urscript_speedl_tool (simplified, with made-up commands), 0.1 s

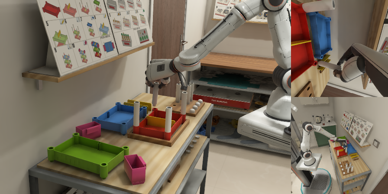R 69 469 1617, 1 63 78, -100 -3 4, 9, tips 25 45 176, 22 86 178, 9 64 90, -14 61 80, -31 59 72. Base. Camera 667, 1 31 95, 100 -3 0

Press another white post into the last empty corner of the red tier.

speedl(in_tool([0.013, 0.001, 0.009, 0.00, 0.00, 0.00]), a=5)
rq_move(255)
set_thumb([-0.002, -0.010, 0.004])
set_index([0.000, 0.000, 0.000])
set_middle([0.000, 0.000, 0.000])
set_ring([0.000, 0.000, 0.000])
set_little([0.000, 0.000, 0.000])
set_base([0.000, 0.000, 0.00])
